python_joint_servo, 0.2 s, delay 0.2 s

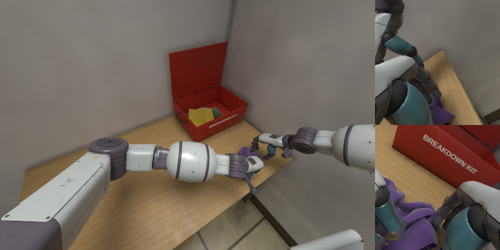R joints 100 90 -130 112 52 -20 29, 478 -507 873, 0 -1 -100, 96 27 0, 47, tips 21 24 153, 30 91 155, 6 92 155. L joints 69 0 -104 98 24 -46 51, 386 -398 849, 7 -16 -99, -35 92 -17, 54, tips 21 -21 153, 30 -94 155, 6 -95 155. Torso joints 562. Base. Head -12 45. Camera 116 -17 1545, 69 -15 -71, -21 -98 0
right.servo_j([1.749, 1.573, -2.261, 1.960, 0.910, -0.357, 0.512])
right.gripper.move(0.047)
right.move_thumb(0.021, 0.024, 0.153)
right.move_index(0.030, 0.091, 0.155)
right.move_middle(0.006, 0.092, 0.155)
left.servo_j([1.206, 0.005, -1.820, 1.704, 0.413, -0.802, 0.889])
left.gripper.move(0.054)
left.move_thumb(0.021, -0.021, 0.153)
left.move_index(0.030, -0.094, 0.155)
left.move_middle(0.006, -0.095, 0.155)
torso.move(0.562)
base.move(0.000, 0.000, 0.000)
head.move(-0.211, 0.786)

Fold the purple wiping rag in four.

right.servo_j([1.715, 1.543, -2.272, 1.939, 0.814, -0.321, 0.614])
right.gripper.move(0.044)
right.move_thumb(0.022, 0.025, 0.154)
right.move_middle(0.006, 0.090, 0.154)
left.servo_j([1.177, 0.000, -1.827, 1.674, 0.389, -0.783, 0.884])
left.move_middle(0.006, -0.094, 0.155)
